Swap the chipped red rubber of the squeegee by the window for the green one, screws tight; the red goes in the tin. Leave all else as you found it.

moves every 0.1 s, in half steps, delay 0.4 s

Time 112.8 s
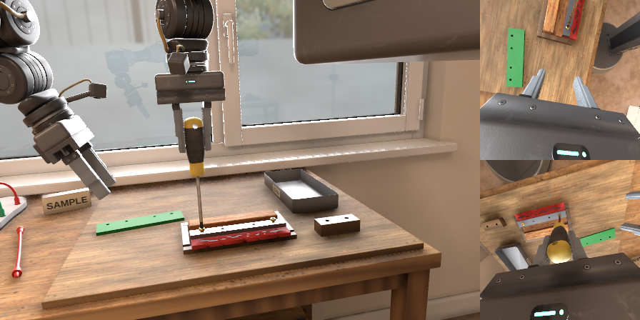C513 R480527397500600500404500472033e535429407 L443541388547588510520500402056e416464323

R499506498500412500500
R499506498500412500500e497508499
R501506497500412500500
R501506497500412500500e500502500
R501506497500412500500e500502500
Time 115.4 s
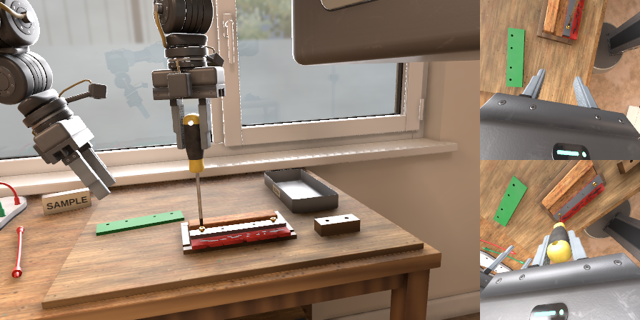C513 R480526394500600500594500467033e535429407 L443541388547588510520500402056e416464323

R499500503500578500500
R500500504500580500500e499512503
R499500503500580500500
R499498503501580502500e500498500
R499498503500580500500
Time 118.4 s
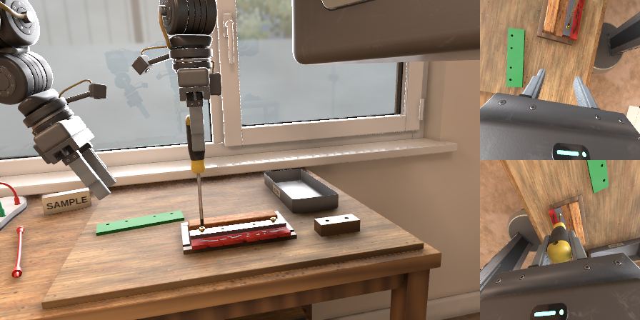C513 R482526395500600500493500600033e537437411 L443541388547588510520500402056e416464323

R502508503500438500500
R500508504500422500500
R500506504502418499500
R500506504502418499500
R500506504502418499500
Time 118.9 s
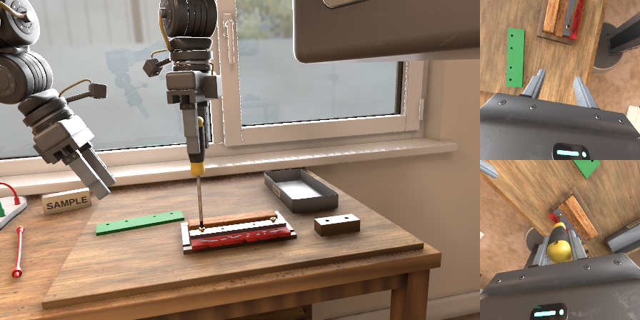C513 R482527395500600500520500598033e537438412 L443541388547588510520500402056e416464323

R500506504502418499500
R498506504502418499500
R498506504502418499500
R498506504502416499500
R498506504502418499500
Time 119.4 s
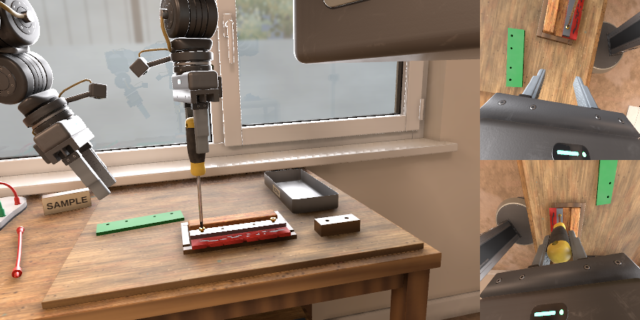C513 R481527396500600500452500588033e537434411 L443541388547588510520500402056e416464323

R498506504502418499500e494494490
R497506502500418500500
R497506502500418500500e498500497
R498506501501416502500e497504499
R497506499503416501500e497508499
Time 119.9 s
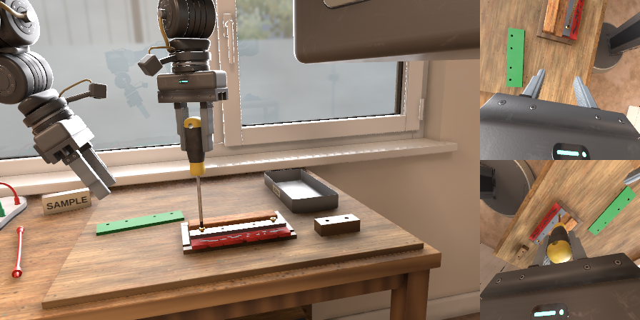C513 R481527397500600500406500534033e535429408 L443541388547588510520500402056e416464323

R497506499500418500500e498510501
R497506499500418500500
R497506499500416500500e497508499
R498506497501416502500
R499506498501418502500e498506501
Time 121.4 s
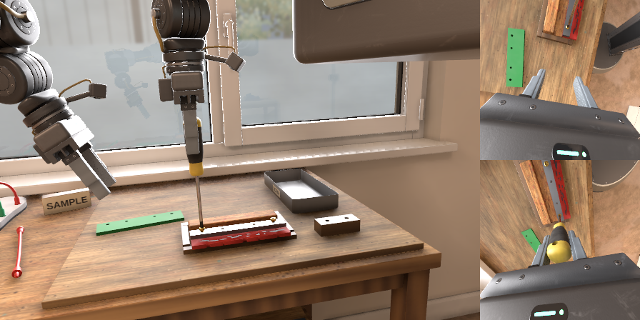C513 R479527395500600500526500403033e534429405 L443541388547588510520500402056e416464323

R503504498500416500500e503506505
R504504500500418500500
R504504500500424500500e503494501
R504504500500448500500
hold
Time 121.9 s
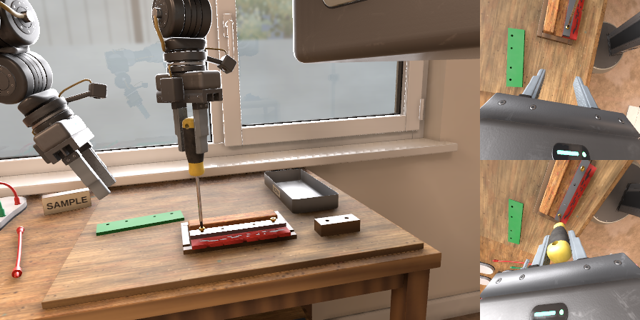C513 R479527394500600500579500438033e534428405 L443541388547588510520500402056e416464323

hold
hold
R502494499
R502482499
R504462500
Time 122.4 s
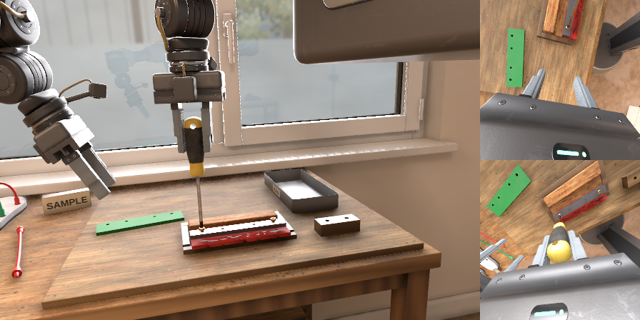C513 R480527394500600500600500492033e535428406 L443541388547588510520500402056e416464323

R513452499500504500500
R545456502500514500500
R578470504500524500500 L502500496499498503488
R598480507500532500500 L507506480496492509500
R605484507499534498500 L512512461493486513500
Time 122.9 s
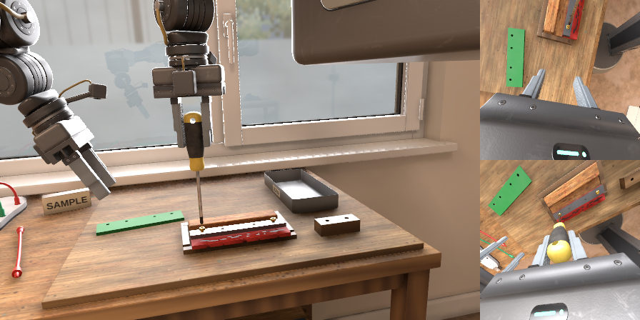C513 R480524394500600500600500492033e535425405 L443541389547588510520500402056e416464323

R606484504499534498500 L516518443492480518500
R598486502499532498500 L516520436489476522500e481492454
R581490500499528498500 L517520433489476522500e485490465
R561492502500522500500 L519518432488476523500e489496469
R533496502 L520520434488474523500e494508478
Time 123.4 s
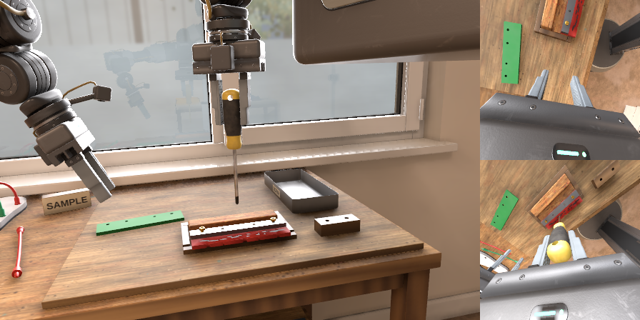C513 R500516395500600500596501471033e550417418 L444542385542590510526499403044e414465318

L517520433488474523500e497494495
R500500500499500498500 L518520430488476523500e498482505
L517518433489476522500e501468518
L516516443490478519500e506474527
L515512453490482515500e508478530
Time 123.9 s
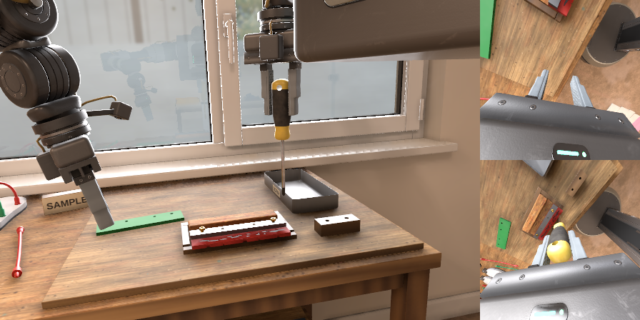C513 R518513395499600500587501451033e563415426 L449547367520598508547497412044e411465309

L508506473493490508500e505484520
Le503494510
hold
hold
hold
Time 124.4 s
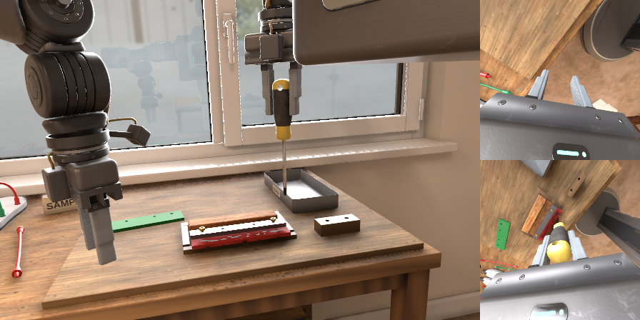C513 R518513396500600500587500451033e563415426 L453552352501600501564500423044e411459313

B500500497
B500500487
B500500471
R503500501 B500500456
R506500503 L505498504 B500500446
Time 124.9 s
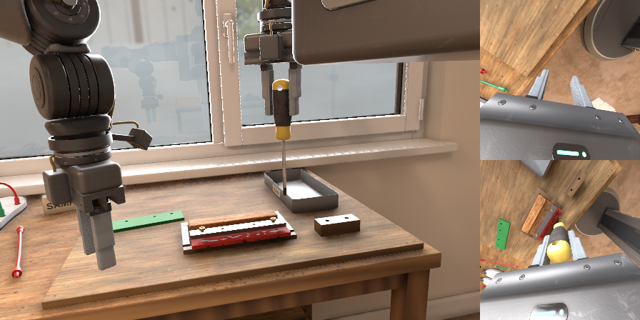C513 R518513396500600500587500451033e563415426 L453552350500600500565500424044e412458314

B500500438
B500500432
B500500428
B500500430
B500500434
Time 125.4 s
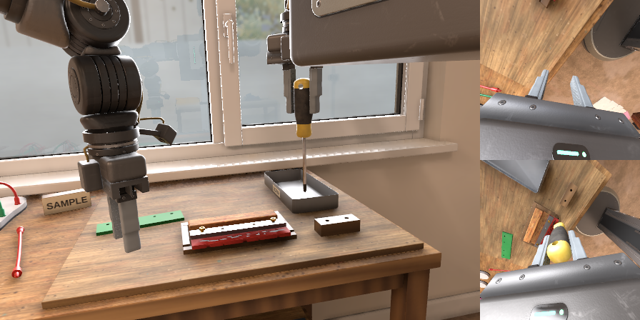C513 R530514400500600500580500441033e578415425 L460552364500600500555500416044e415458333

B500500441
B500500451
B500500463
B500500478
R497498499 B500500491
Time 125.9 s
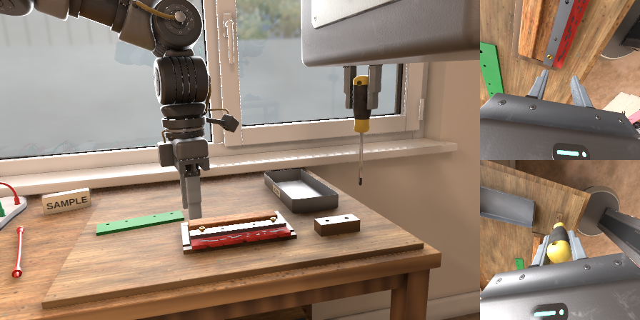C513 R557514406500600500562500422033e610415418 L480552389500600500531500405044e428458371

R495498498 L496500498
hold
hold
hold
L504502500500500500494
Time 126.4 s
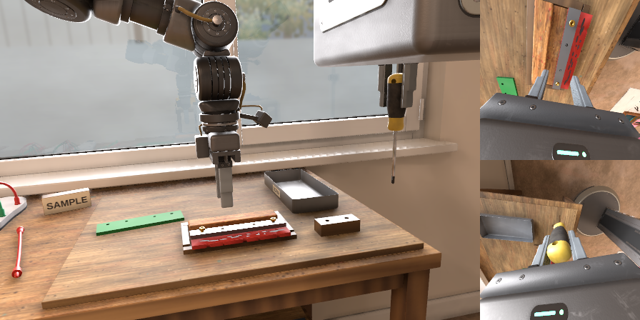C513 R570514406500600500552500415033e624415411 L491552398500600500520500402044e438458387

L517518502
L530538504500498500500
L530552504
L522556502500498500500
L512548500
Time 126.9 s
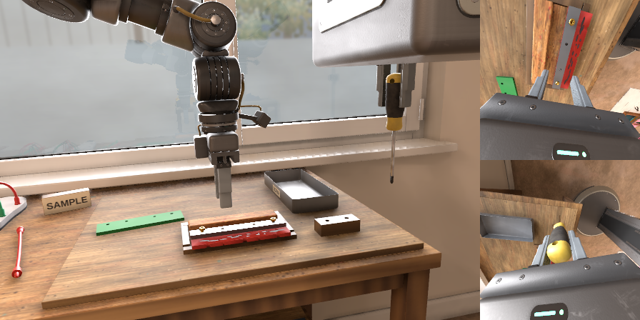C513 R570513406500600500552500415033e624415411 L491552398500600500520500402044e437458386

L503534498
L500516500
hold
L500500500
L499500498500500500462
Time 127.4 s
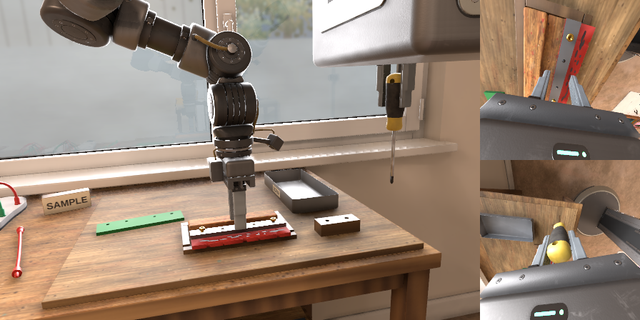C513 R570513406500600500552500415033e624415411 L497564399500600500521500402038e444468390

hold
hold
hold
hold
hold
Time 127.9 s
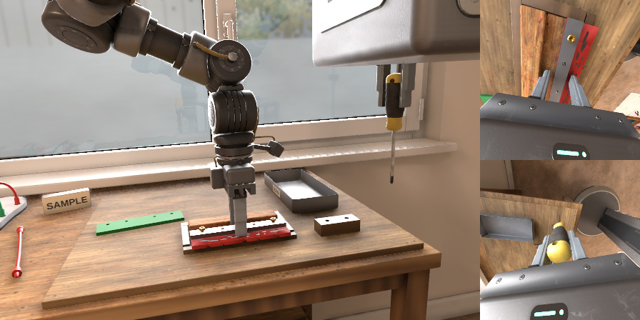C513 R570513406500600500552500415033e624415411 L497567399500600500521500402038e444470389

L500490500
L501480502
L501468502
L500462504
L499460523
L498464549e510464513
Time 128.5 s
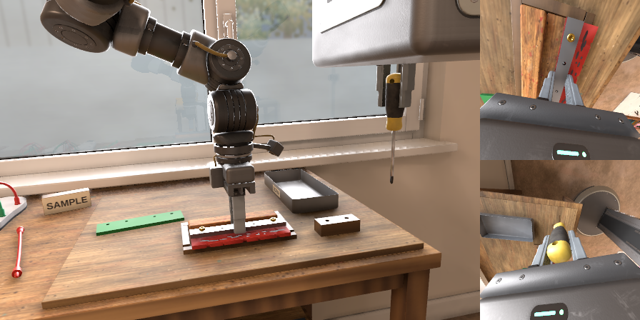C513 R569513406500600500552500415033e624415411 L497565399500600500521500402021e443469389

L498478577
L495492597
L494498607
L494500602503502501500
L495500585
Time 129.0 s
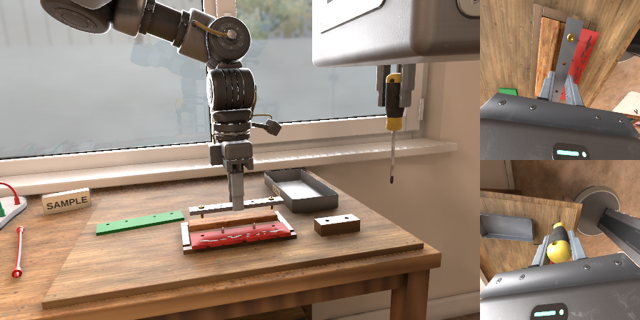C513 R569513406500600500552500415033e624415411 L496557406500600500521500402021e443462391

L495498565
L498498533
hold
L500500500
hold
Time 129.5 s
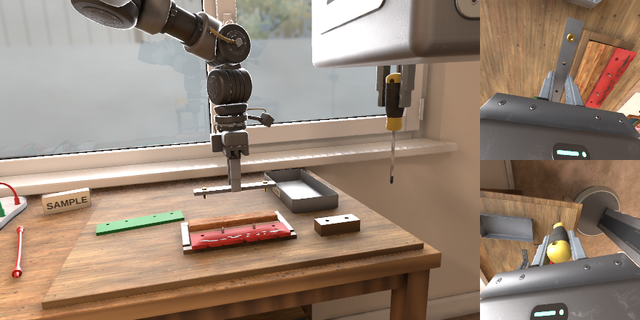C513 R570513406500600500552500415033e624415411 L495556430500600500520500402021e452460396

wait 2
L499522498e506508503
L498544497498498501500
L496554498
L498548501
L499536498
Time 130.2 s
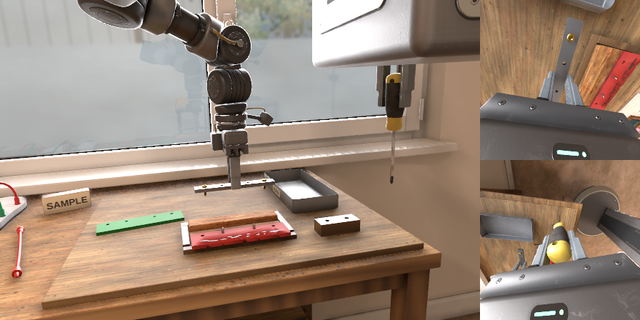C513 R570513406500600500552500415033e624415411 L495556433500600501520501402021e454460397

L500524500
L500518500
L500518500500500500517
hold
L500504500
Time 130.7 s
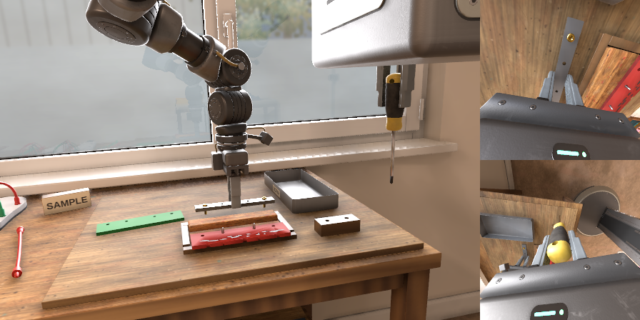C513 R569513406500600500552500415033e624415411 L495567433500600499521500402021e457467398

hold
hold
hold
hold
hold
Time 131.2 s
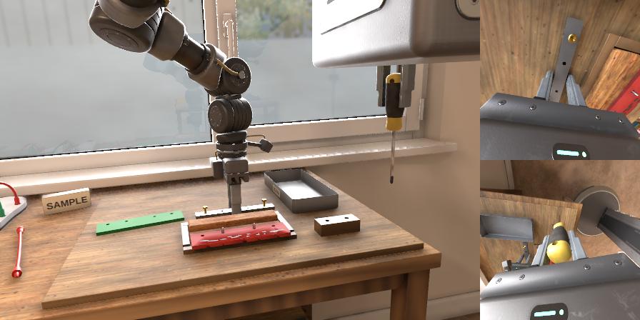C513 R569513406500600500552500415033e624415411 L494571433500600500521500402035e457470398

L501474497
L502446495500500500524
L500432479
L503436457e465456487
L507458427e459472480
L508480404500500500500e459488477
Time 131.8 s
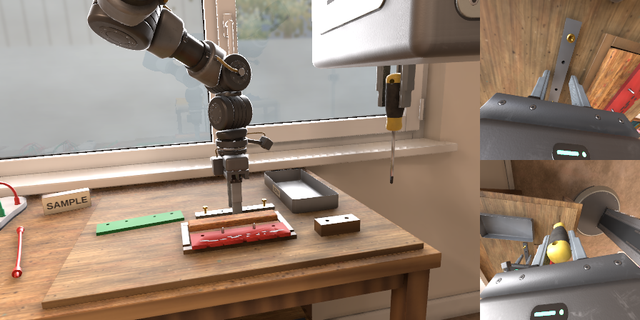C513 R569513406500600500552500415033e624415411 L495568433500600500521500402038e457469398

L508496392
L508498392
L509506398
L509516414
L504536447
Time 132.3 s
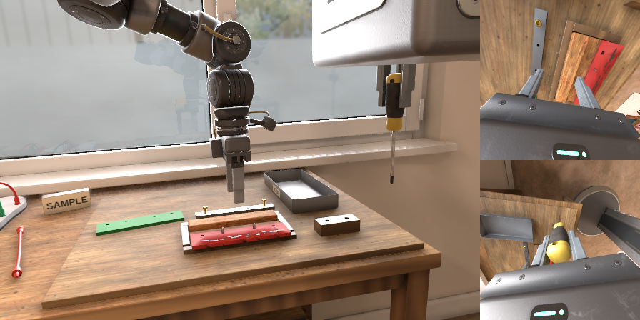C513 R570513406500600500552500415033e624415411 L496557416500600501521501402062e448461394

L502554478
L501552497
L500536500
L500516500
hold
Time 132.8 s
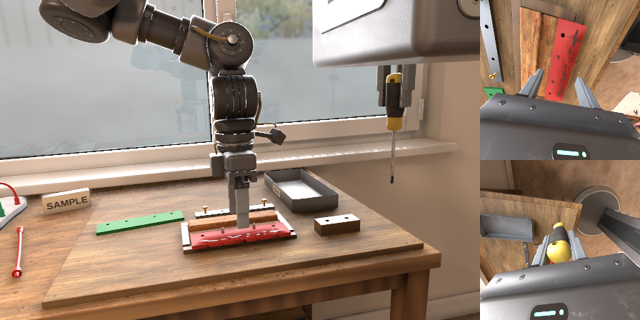C513 R570513406500600500552500415033e624415411 L497562396500600500521501402062e443466390

L500500500
L500500500500500500496
hold
hold
L500498500500500500496
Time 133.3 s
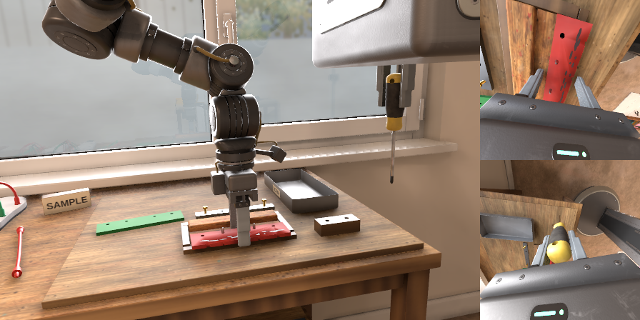C513 R570513406500600500552500415033e624415411 L497568396500600500521500402062e444472389

hold
L500500500500500500496
hold
L500500500500500500496
hold
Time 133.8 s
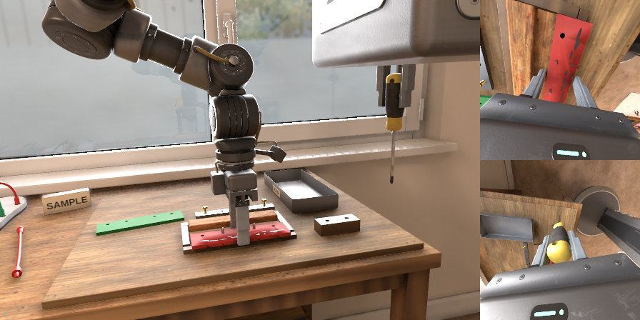C513 R570513406500600500552500415033e624415411 L497568396500600500521500402054e444472389

L500500500500500500496
hold
L500500500500500500496
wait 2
L500488500500500500506
L500478500e498480504
L502470499e496474505
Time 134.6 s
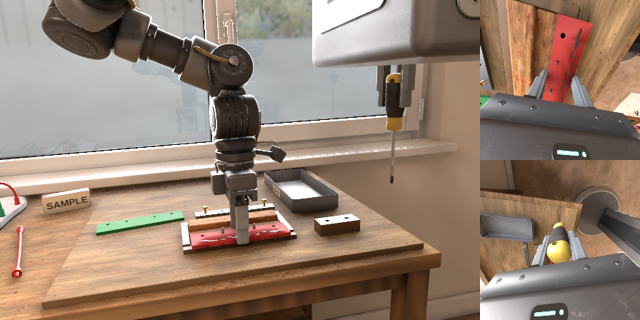C513 R570513406500600500552500415033e624415411 L497568396500600500521500402046e444472389

L503464501e498474505
L505452509500504500500e500462509
L509448516500512500500
L519462533500524500500
L527484547500534500500
L531498554500538500500
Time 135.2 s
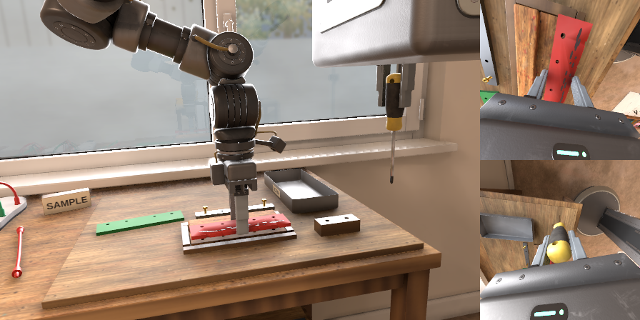C513 R570513406500600500552500415033e624415411 L498563396500600500521500402046e443467390

L531502554500538500500
L530500552500538500500
L530500552502538499500
L531500554502540499500
L529500555500538500500
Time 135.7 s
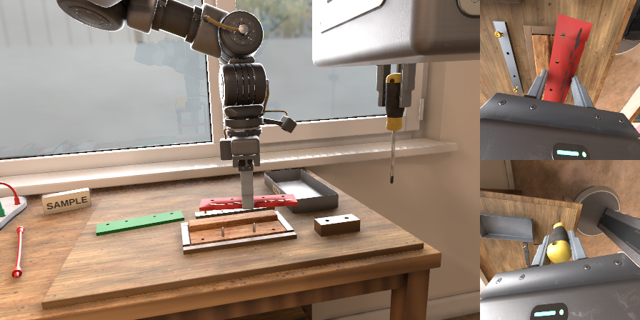C513 R570513406500600500552500415033e624415411 L503555405500600500498500400046e449461394

L529500555500540500500
L532500556503540501500
L531500554503538501500
L531498554500538500500e552488519
L531498554500538500500e553484516
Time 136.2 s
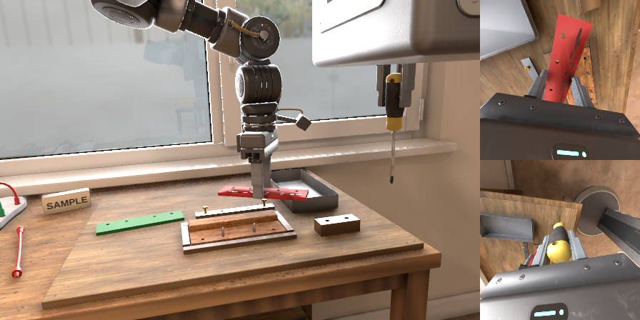C513 R569513406500600500552500415033e624415411 L510556419500600499464500407046e459460400

L531500554502540499500
L531500554502540499500
L529500555500538500500
L531500554500538500500
L531500554503540501500
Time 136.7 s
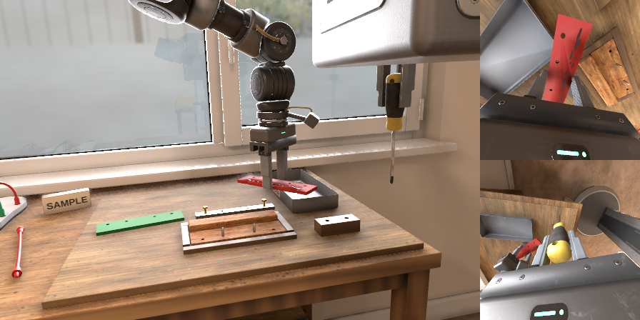C513 R569513406500600500552500415033e624415411 L517556432500600500437500422046e473458405

L531500554503540501500
L530500552500538500500
L525500544500532500500
L520500535502524499500
L513498523502516499500
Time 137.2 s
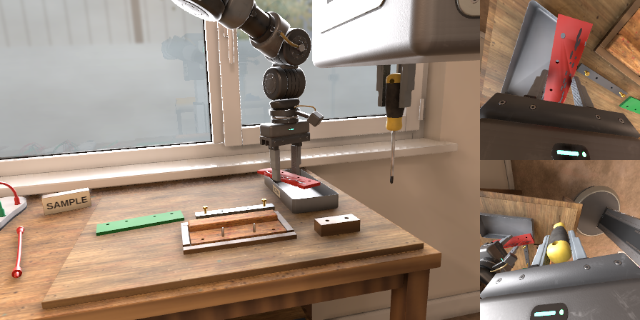C513 R570513406500600500552500415033e624415411 L526556447500600500412500453046e489457408

L504498511500510500500
L500500504
L501500502
hold
hold
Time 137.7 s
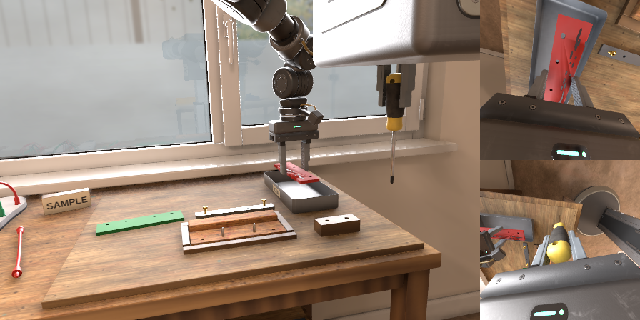C513 R570513406500600500552500415033e624415411 L532556457500600500403500476046e505459408

L500522500
L500544500501502502500
L502554499
L501548502502500499500
L500540500
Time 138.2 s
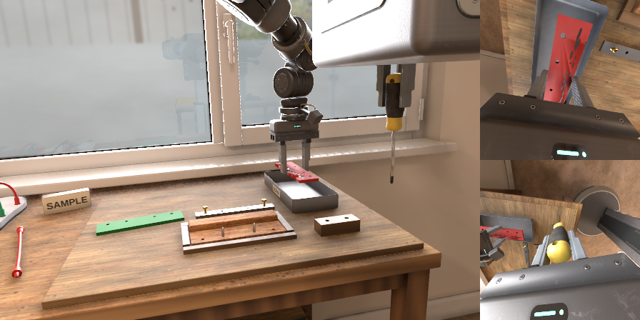C513 R570513406500600500552500415033e624415411 L532556459500600500402500479046e507460408

L500530500500500500510
L500514500500500500508
hold
hold
hold
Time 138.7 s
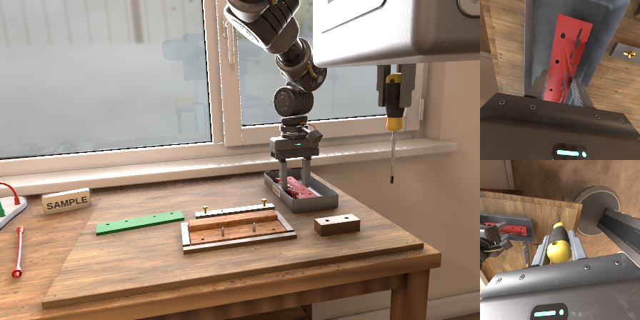C513 R570513406500600500552500415033e624415411 L532568459500600500402500479046e512470406

hold
L500474500
L499446498500500500512
L491422496500496500500
L481420490500490500500
L456444483500478500500
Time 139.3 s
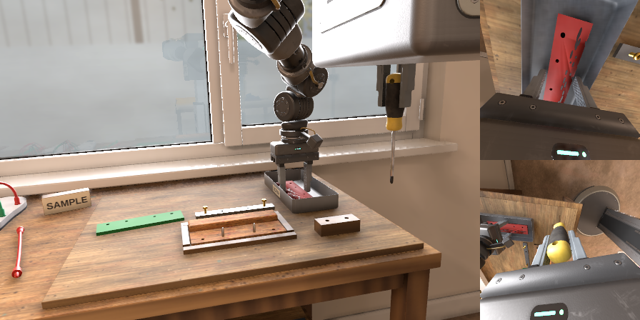C513 R569513406500600500552500415033e624415411 L532570459500600500402500479054e513472405

L437476474500468500500
L425496469500462500500
L422500468500460500500
L422502468497460499500
L424502467497460499500
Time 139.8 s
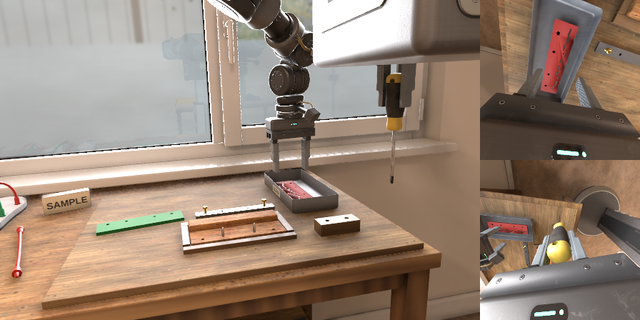C513 R570513406500600500552500415033e624415411 L528554457500600501404500472066e499457409

L427504468500462500500
L425504469500462500500
L423502470500460500500
L422502468500460500500
L425502469500460500500
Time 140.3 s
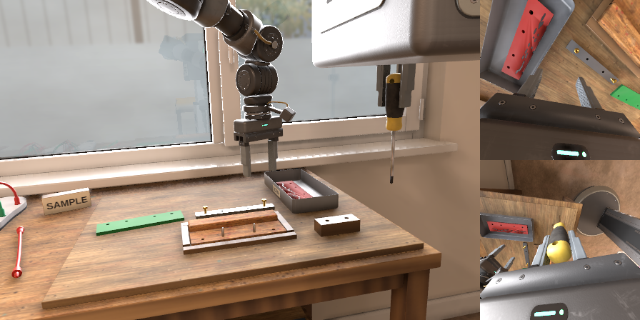C513 R570513406500600500552500415033e624415411 L508554449500600500420500440066e475456406

L425502469498460501500
L425502469497462499500
L425502469500462500500
L422502468500460500500
L425502469500460500500
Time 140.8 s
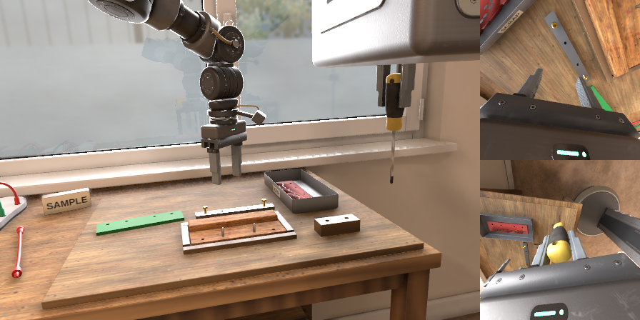C513 R569513406500600500552500415033e624415411 L489554441500600501446501416066e455458398

L426502471500462500500
L425502469500462500500
L425502469500462500500
L425502469500462500500
L425502469500462500500
